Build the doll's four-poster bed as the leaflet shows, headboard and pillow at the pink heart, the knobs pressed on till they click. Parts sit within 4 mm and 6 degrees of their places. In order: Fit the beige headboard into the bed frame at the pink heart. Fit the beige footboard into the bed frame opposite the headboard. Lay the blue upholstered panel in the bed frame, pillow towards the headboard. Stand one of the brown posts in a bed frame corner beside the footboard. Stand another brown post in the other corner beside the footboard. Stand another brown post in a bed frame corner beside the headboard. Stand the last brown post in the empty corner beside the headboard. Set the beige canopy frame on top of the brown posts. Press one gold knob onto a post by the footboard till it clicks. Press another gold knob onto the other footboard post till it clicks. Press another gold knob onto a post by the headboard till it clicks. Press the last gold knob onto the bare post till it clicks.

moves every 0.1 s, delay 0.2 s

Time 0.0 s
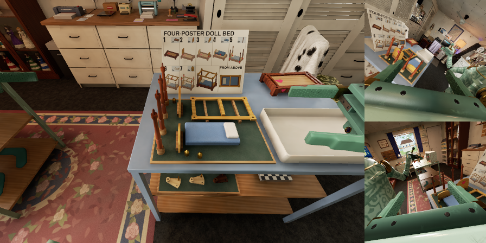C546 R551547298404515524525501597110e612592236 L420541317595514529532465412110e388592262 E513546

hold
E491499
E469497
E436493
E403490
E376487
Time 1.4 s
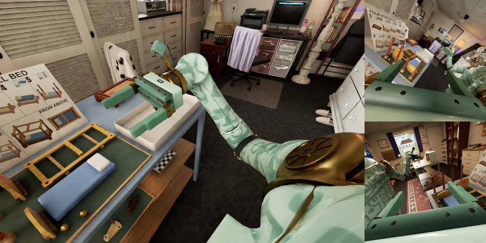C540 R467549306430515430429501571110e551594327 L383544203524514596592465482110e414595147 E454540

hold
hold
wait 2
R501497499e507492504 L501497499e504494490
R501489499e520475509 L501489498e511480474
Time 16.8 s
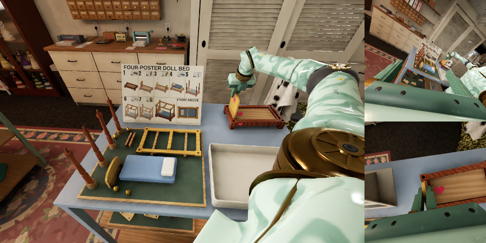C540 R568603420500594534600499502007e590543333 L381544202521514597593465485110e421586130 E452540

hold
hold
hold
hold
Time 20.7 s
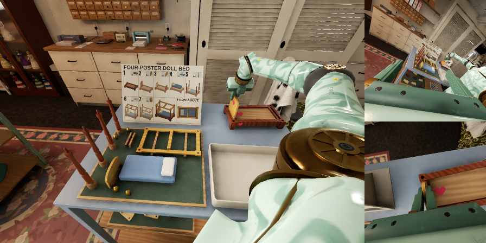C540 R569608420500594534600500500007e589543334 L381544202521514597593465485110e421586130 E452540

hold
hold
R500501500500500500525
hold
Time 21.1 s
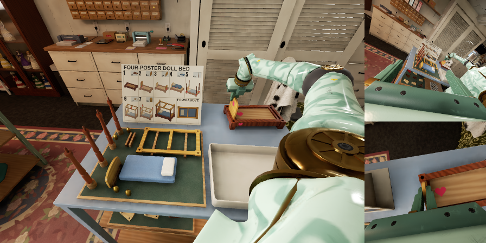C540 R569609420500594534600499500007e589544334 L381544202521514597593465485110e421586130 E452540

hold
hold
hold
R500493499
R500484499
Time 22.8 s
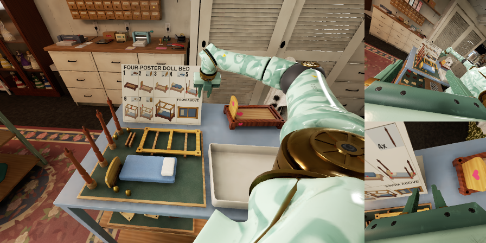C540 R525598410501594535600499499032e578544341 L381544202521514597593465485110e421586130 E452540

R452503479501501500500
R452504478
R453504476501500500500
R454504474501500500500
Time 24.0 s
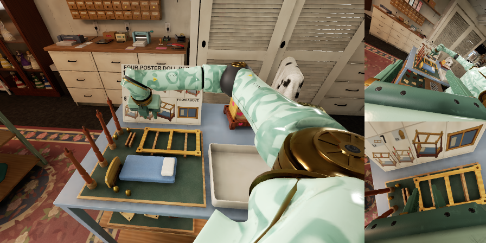C540 R467603375502592539600500495032e539547349 L381544202521514597593465485110e421586130 E452540

R473503454e466491494
R473504454501501500500e463492491
R472502455e462491488
R473503455e462495486
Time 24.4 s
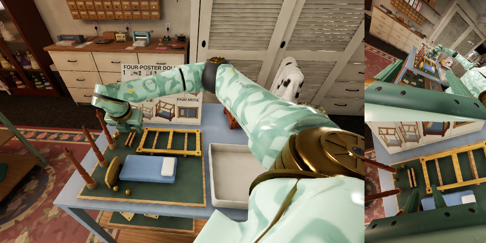C540 R454605356503592540600500493032e525543347 L381544202521514597593465485110e421586130 E452540

R475506456e465499485
R477509459e465499483
R483511471e474502486
R490513483
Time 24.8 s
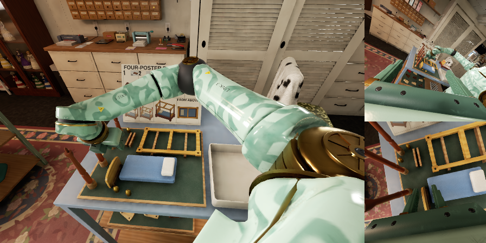C540 R443607336503591541600500493032e508541341 L381544202521514597593465485110e421586130 E452540

R496510493
hold
hold
R500499500
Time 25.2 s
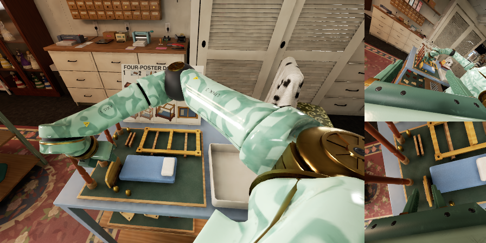C540 R439612330503591541600500493032e500543337 L381544202521514597593465485110e421586130 E452540

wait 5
R501499500
hold
hold
R502506499501501500500
R502513499
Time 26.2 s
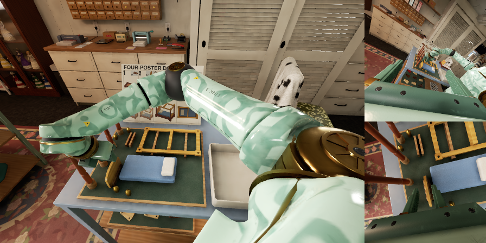C540 R439611330503591541600500493032e500543337 L381544202521514597593465485110e421586130 E452540

R502518499e497506498
R501521500e496504497
R500518499
R501515499
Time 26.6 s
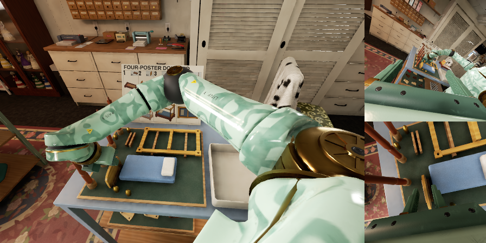C540 R439616330504591542600500492032e500545337 L381544202521514597593465485110e421586130 E452540

R501512500
R501510500
R500505500
hold
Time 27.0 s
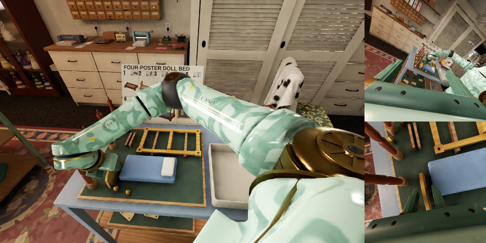C540 R439624330504591542600500492032e499548336 L381544202521514597593465485110e421586130 E452540

hold
hold
R501500500500500500468
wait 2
R500499500
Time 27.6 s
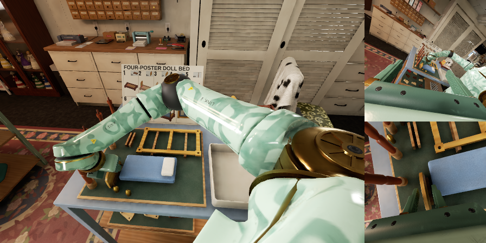C540 R439625330503591542600500492024e499549336 L381544202521514597593465485110e421586130 E452540

R500494500
R501486500
R504476501
R508467502
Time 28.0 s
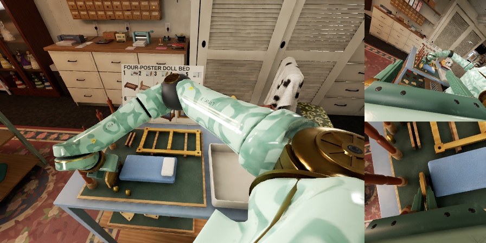C540 R439624330503591542600500492007e499549336 L381544202521514597593465485110e421586130 E452540

R518464506
R533468512
R544477517
R550487520
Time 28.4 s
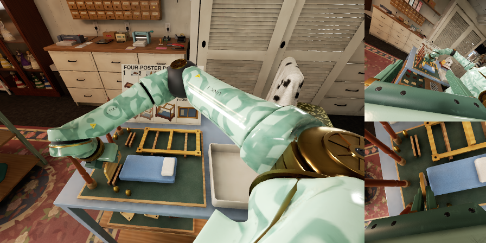C540 R443612331503591542600500492007e504540339 L381544202521514597593465485110e421586130 E452540

R552494522
R552497521501500499500
R553498521
R553499521500500499500
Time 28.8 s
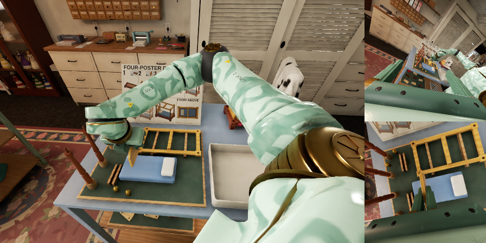C540 R463605339503591541600501492007e524535347 L381544202521514597593465485110e421586130 E452540

R553499522
R553498522
R553499521
R553499521
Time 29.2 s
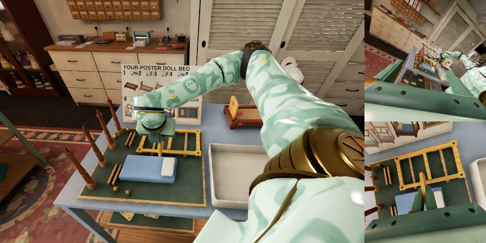C540 R486604348503591542600500493007e550535349 L381544202521514597593465485110e421586130 E452540

R553499522501500499500
R552498522
R552498522
R553498522
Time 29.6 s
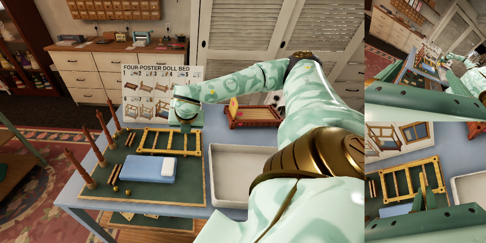C540 R509603357503591542600500493007e578539341 L381544202521514597593465485110e421586130 E452540

R553498522e543523459
R553499521e536520460
R552499521e529516462
R552498522e523514465
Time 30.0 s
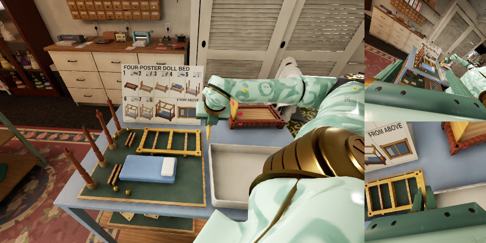C540 R531603366503591542600500493007e599548325 L381544202521514597593465485110e421586130 E452540

R551498522
R552498522
R552498522
R552498522e508505482
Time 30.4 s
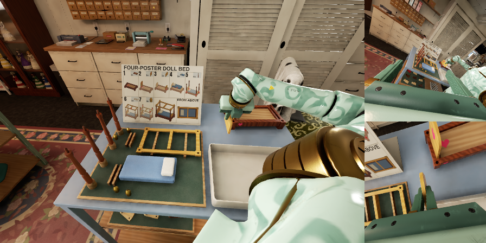C540 R553603376503591541600500493007e609555309 L381545202521514597593465485110e421586130 E452540

R551498522e505506487
R551497522e503503492
R551497522e501501497
R551498522501499499500e500500500
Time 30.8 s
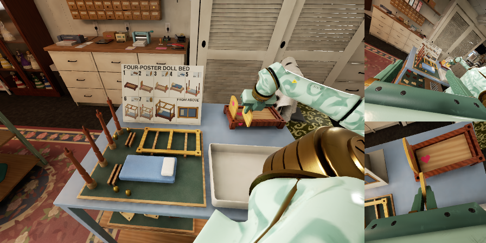C540 R573602384503591541600500493007e613556301 L381544202521514597593465485110e421586130 E452540

R551499523e498498506
R550500523e496498510
R547506521e494500514
R544514519e493500515
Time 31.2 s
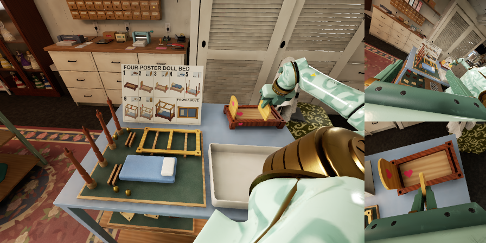C540 R596601393502591542600500494007e613556301 L381544202521514597593465485110e421586130 E452540

R533518515e492504515
R517518509e494506509
R506514503
R501506501
